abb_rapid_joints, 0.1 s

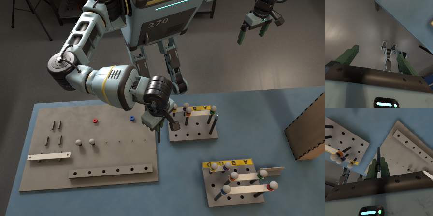R joints 112 45 -80 94 88 -98 25, 541 -256 199, -1 -1 -100, 40 -92 0, 11. L joints 115 74 -76 140 -81 98 -114, 332 300 229, 0 0 -100, 0 -100 0, 110. Torso joints 411. Base. Camera 881 -406 923, -47 23 -85, 44 90 0
T_ROB_R: MoveAbsJ [112.5,44.7,-80.4,94.1,87.9,-97.6,25.4], vmax, fine, tool0;
T_ROB_R: g_MoveTo 10.6;
T_ROB_L: MoveAbsJ [115.1,74.3,-76.3,139.5,-80.6,98.3,-114.1], vmax, fine, tool0;
T_ROB_L: g_MoveTo 110.0;
Set_torso [410.5];
Set_base [0.0,0.0,0.0];

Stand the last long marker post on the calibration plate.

T_ROB_R: MoveAbsJ [111.6,38.8,-80.2,94.1,87.0,-97.4,31.1], vmax, fine, tool0;
T_ROB_R: g_MoveTo 0.0;
Set_base [0.0,0.2,0.0];
